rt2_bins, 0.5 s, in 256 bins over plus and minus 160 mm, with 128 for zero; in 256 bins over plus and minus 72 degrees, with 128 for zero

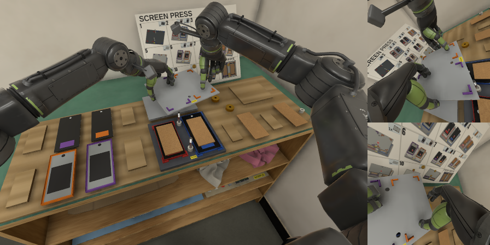R 598 -281 105, -18 13 -98, 77 -60 -22, 61, tips 15 9 125, 24 84 125, 6 84 125, -10 41 66, -21 39 60. L 609 -124 101, 11 -15 -98, -54 82 -18, 72, tips 15 -2 124, 24 -89 125, 7 -89 125, -10 -41 66, -22 -39 60. Base. Head -19 46. Camera 102 -30 468, 66 -22 -72, -32 -95 0

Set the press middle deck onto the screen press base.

0 128 129 129 128 128 128 133 128 128 128 128 128 128 128 128 128 128 128 128 128 128 128 128 129 128 128 128 128 104 127 128 129 128 128 128 128 128 128 128 128 128 128 128 128 128 128 128 128 128
